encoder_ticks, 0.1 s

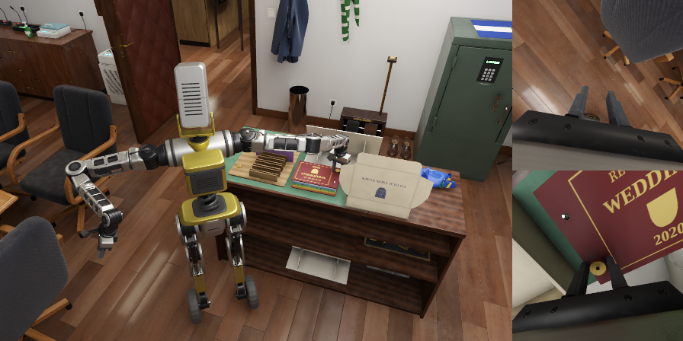R joints 103 110 -127 54 -78 67 -5, 99 -743 875, 0 0 -100, 79 61 0, 33. L joints 107 90 86 121 -61 -96 63, -210 485 971, 5 46 -89, 99 8 9, 33. Torso joints 467. Base. Camera -1320 79 2170, 75 -19 -63, -26 -97 -2
3217,3297,605,2661,1156,2816,1996,33,3269,3072,3030,3425,1352,960,2764,33,467,0,0,2048

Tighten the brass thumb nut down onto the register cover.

3229,3302,610,2663,1141,2825,1691,33,3268,3072,3028,3425,1351,958,2765,33,466,0,0,2048
